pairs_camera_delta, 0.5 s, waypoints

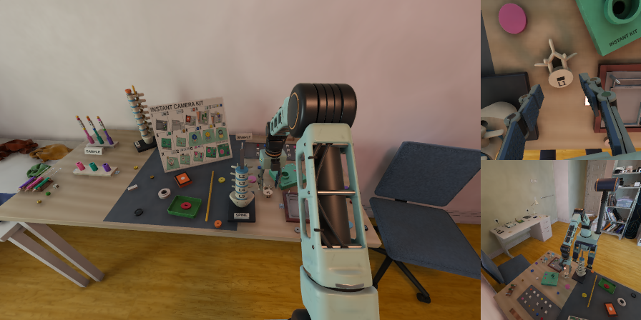R 130 112 852, 0 78 63, 99 -11 13, 61. Base. Camera 702, 0 -77 -63

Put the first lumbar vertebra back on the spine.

position x=+0 y=+38 z=+32 rotation rx=+0.1 ry=+0.0 rz=+0.0
